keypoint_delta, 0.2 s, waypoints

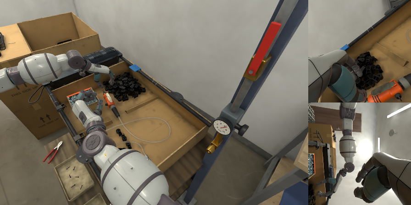R -249 517 508, 13 32 94, -81 -51 28, 15, tips 21 40 153, 30 76 155, 6 76 154. L -310 718 852, 5 100 3, -86 5 -52, 41, tips 22 -28 153, 30 -89 155, 6 -88 154. Camera 853, 0 72 69, 100 0 0

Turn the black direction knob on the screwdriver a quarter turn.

R500500500503502499496498502t500500500i500500500m500500500 L500516474496500497503500503t500500500i500500500m500501500
